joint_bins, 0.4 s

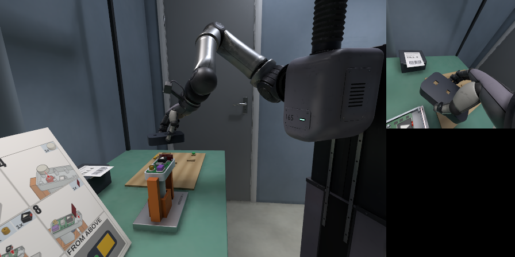R joints 142 31 39 129 80 80 -7, 458 -149 193, 42 9 -90, 19 -98 0, 53, tips 14 5 105, 20 71 105, 5 70 105, -8 36 47. Torso joints 808. Base. Camera 499 407 329, -22 -95 -21, -97 23 -4

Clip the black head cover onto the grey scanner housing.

133 137 127 136 103 101 90 121 127 127 128 128 128 128 128 128 128 128 128 128 128 128 128 128
